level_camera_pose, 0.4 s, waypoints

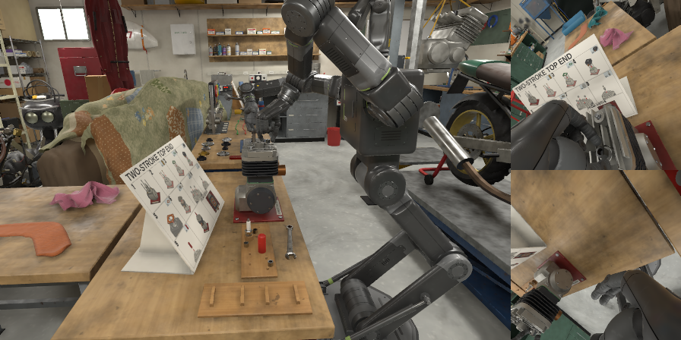R -13 235 1340, 24 0 -97, -2 100 -1, 66, tips 15 6 124, 24 87 125, 6 88 126, -10 40 66, -21 39 59. L 38 244 1033, 0 100 1, 97 0 22, 9, tips 15 -30 124, 15 -64 126, 6 -44 74, -10 -40 66, -21 -40 59. Base. Camera 499, -1 33 94, 100 2 0
R497559585524500403498600499066t500500500i500500500m500500500r500500500l500500500 L509561508500600501597500522009t500500500i500500500m500500500r500500500l500500500 B500500500

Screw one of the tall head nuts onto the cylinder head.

Rt499499500r500500499 L510561508500600500539500592007t500498499i500503499
